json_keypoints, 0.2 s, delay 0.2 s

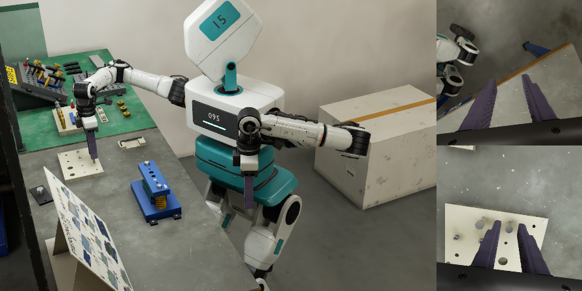R 357 -422 910, 0 0 -100, 48 88 0, 29. L 350 299 1018, 0 0 -100, 78 62 0, 44. Base. Camera 1433 1108 1994, -66 -56 -51, -64 77 -2
{"right": {"points": [356.6, -421.3, 1030.1, 344.9, -443.2, 910.2, 368.2, -400.1, 910.1]}, "left": {"points": [349.8, 298.7, 1138.2, 375.3, 319.1, 1018.3, 325.1, 279.1, 1018.0]}, "base": [0.0, 0.0, 0.000]}

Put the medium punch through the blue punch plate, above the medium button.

{"right": {"points": [356.4, -421.5, 1030.3, 350.8, -432.2, 910.3, 362.3, -411.0, 910.3]}, "left": {"points": [349.7, 299.0, 1138.1, 375.3, 319.2, 1018.3, 325.1, 279.2, 1018.0]}, "base": [-0.1, 0.0, 0.000]}
